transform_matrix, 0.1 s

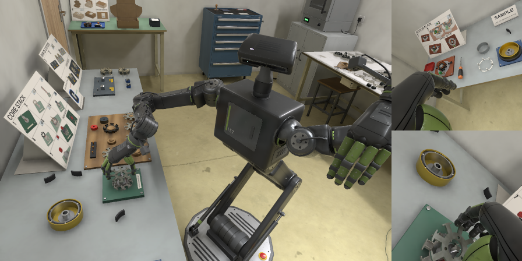R 503 -211 58, 0 0 -100, 91 -42 0, 76, tips 15 2 125, 21 92 126, 4 93 126, -13 88 122, -27 88 110. L 282 404 438, 0 0 -100, -100 0 0, 96, tips 15 12 123, 21 -106 124, 4 -106 125, -13 -107 122, -28 -104 102. Base. Camera 804 495 774, -57 -60 -56, -76 65 7
right matrix: 0.418 0.908 -0.001 0.503 0.908 -0.418 0.001 -0.211 0.000 -0.001 -1.000 0.058; gripper: 0.076; thumb: 0.015 0.002 0.125; index: 0.021 0.092 0.126; middle: 0.004 0.093 0.126; ring: -0.013 0.088 0.122; little: -0.027 0.088 0.110
left matrix: 0.000 -1.000 0.000 0.282 -1.000 0.000 -0.001 0.404 0.001 0.000 -1.000 0.438; gripper: 0.096; thumb: 0.015 0.012 0.123; index: 0.021 -0.106 0.124; middle: 0.004 -0.106 0.125; ring: -0.013 -0.107 0.122; little: -0.028 -0.104 0.102
base: 0.000 0.000 0.000

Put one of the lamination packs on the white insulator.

right matrix: 0.418 0.908 -0.001 0.501 0.908 -0.418 0.001 -0.213 0.000 -0.001 -1.000 0.058; gripper: 0.061; thumb: 0.016 0.017 0.125; index: 0.020 0.082 0.126; middle: 0.004 0.087 0.125; ring: -0.013 0.087 0.122; little: -0.027 0.090 0.109
